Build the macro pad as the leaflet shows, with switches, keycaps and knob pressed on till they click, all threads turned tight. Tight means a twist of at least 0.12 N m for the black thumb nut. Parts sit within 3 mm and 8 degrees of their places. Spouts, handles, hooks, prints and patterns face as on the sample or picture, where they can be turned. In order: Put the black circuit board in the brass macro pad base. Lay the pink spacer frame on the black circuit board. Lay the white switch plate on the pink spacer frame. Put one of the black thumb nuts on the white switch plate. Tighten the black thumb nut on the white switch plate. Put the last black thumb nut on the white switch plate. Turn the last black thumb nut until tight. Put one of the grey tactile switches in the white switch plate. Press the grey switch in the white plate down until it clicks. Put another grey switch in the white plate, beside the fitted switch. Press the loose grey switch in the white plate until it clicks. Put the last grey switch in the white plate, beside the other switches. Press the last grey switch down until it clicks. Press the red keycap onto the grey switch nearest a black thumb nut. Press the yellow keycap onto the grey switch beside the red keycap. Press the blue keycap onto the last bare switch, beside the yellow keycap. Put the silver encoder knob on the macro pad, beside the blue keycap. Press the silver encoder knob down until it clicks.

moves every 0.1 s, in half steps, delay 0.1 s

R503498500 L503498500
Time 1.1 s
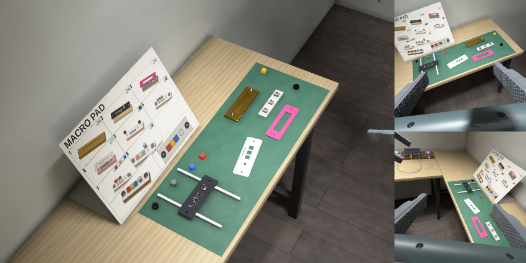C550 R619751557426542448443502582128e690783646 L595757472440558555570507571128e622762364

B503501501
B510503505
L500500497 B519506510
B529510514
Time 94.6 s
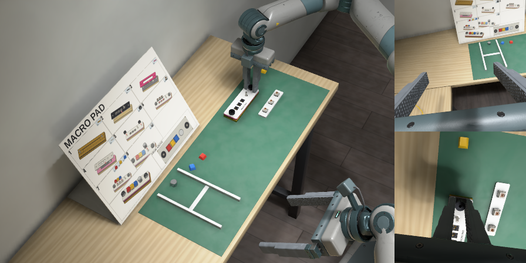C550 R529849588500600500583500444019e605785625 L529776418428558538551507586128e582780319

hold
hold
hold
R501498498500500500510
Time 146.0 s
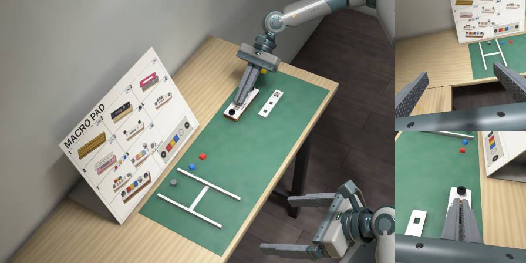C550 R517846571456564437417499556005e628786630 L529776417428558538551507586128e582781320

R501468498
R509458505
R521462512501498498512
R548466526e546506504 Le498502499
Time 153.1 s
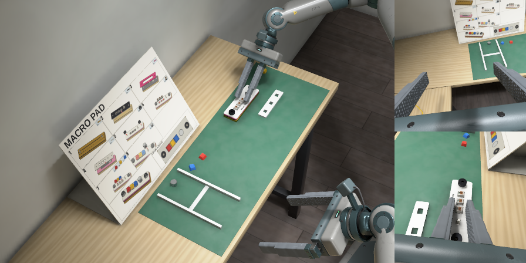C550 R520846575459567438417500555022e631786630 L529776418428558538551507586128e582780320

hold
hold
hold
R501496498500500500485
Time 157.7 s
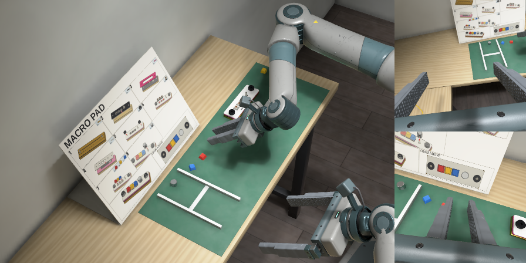C550 R495839529432566531542501591030e556788591 L529776417428558538551507586128e582780320

R489506466503532503500e445472409 Le503502497
R495502483
R499502494500506500500
hold
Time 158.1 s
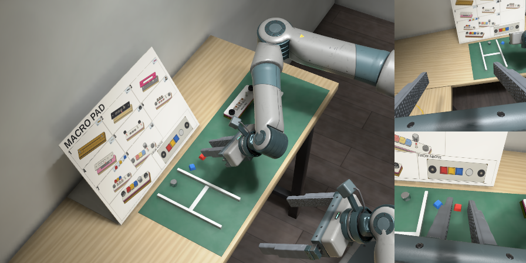C550 R492841521440564547561500579030e544784573 L529776417428558538551507586128e582780319

R502498501
R502498501
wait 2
R500498503
hold
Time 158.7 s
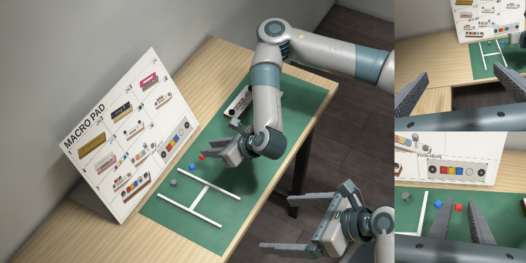C550 R492841521440565547562500579030e543783572 L529776417428558538551507586128e582780319

hold
hold
R500502503
R496512505e500492503
R491524511e500482500
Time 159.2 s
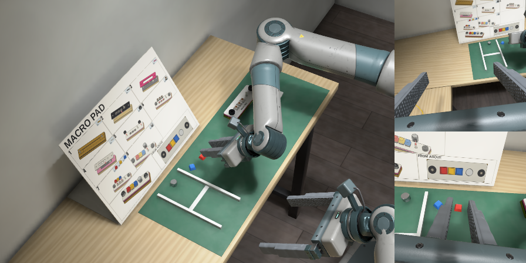C550 R492841521440565547562500579030e544783573 L529776417428558538551507586128e582780319

R482538516e500480500
R476548520e498484493
R478544518e500494500
R484534513e498502496
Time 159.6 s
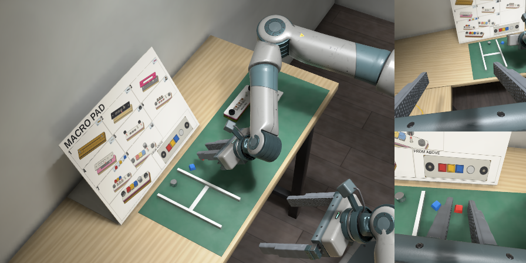C550 R489847524440565547562500579030e544780572 L529776417428558538551507586128e582780319

R492520509
hold
hold
hold
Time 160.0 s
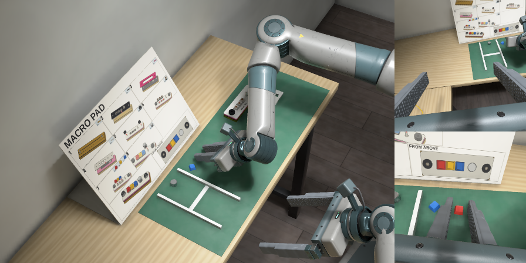C550 R487851525440565547562500579030e544780572 L529776417428558538551507586128e582780319

hold
R503498500500500500471
hold
hold
hold
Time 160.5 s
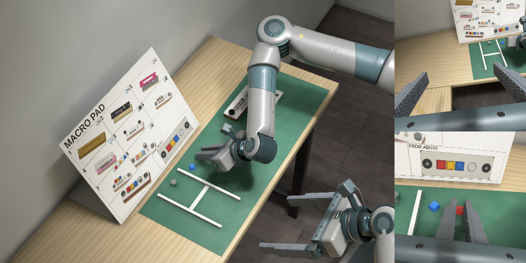C550 R487851525440565547562500579014e544781572 L529776417428558538551507586128e582780319

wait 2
R500486500
R502470501
R502440504499498502500
R505420509500492500500
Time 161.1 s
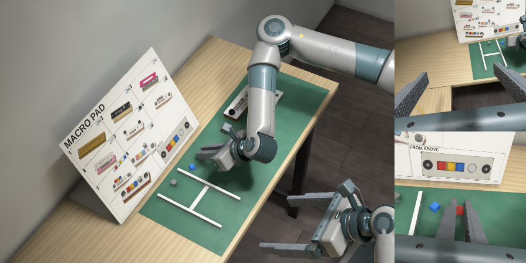C550 R487850525440565547562500579014e544780573 L529776417428558538551507586128e582780319

R514422530500470500500
R524438550500448500500e588460626
R534466566500430500500e630480670
R542484572500420500500e664500682
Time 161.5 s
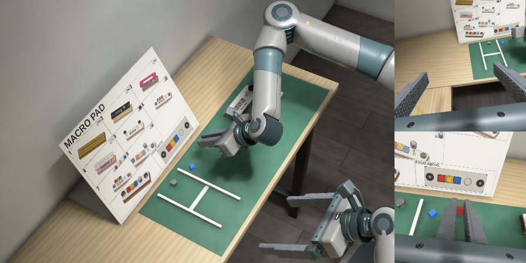C550 R488838529435565539551500586014e550773583 L529776417428558538551507586128e582780319

R544496572500416500500e692520679
R547500569499416502500e712534664
R548502565499420502500e712540636
R546500561499424502500e699536604
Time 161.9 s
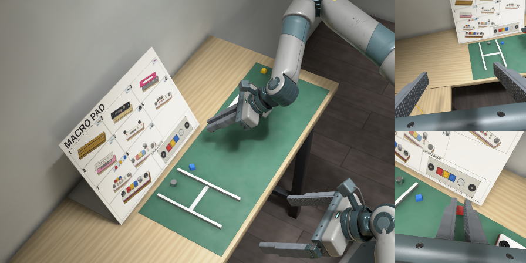C550 R495837540425565507509499600014e579774612 L529776418428558538551507586128e582780319

R541498554499432502500
R536496547499440502500
R533496542499448502500
R530496540499452502500
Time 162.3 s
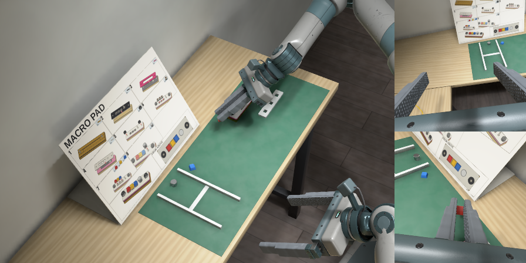C550 R502838550428565477470500595014e608780626 L529776418428558538551507586128e582780319

R530498540500454503500
R530498540500454503500
R531498541500454503500
R534498541500452500500
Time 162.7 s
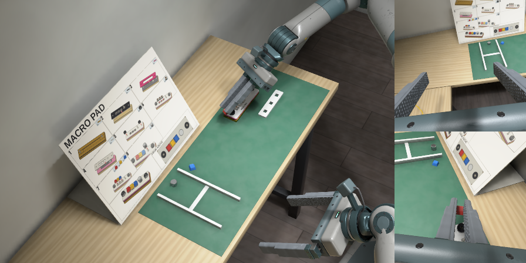C550 R507838557436565459446500584014e622785629 L529776418428558538551507586128e582780319

R537504543500448500500
R540510546500446500500
R534516535499454502500
R524522522499468502500
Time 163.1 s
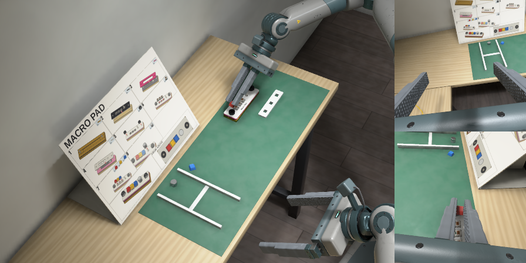C550 R512839564450565443425500567014e626787630 L529776418428558538551507586128e582780319

R512522507
hold
hold
hold
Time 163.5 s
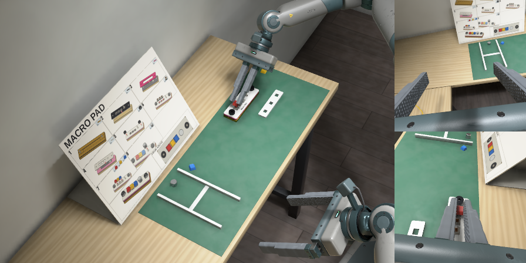C550 R515843567458565436417500556014e625787630 L529776418428558538551507586128e582780319

R503498500
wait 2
R501500496
R501504496
R501508496
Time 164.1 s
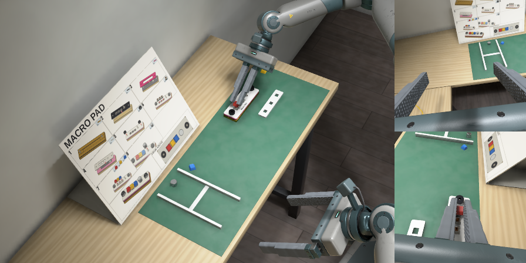C550 R515843567458565437417500556014e625787630 L529776418428558538551507586128e582780319

R503510497
R501514498
R503518500
R504526501
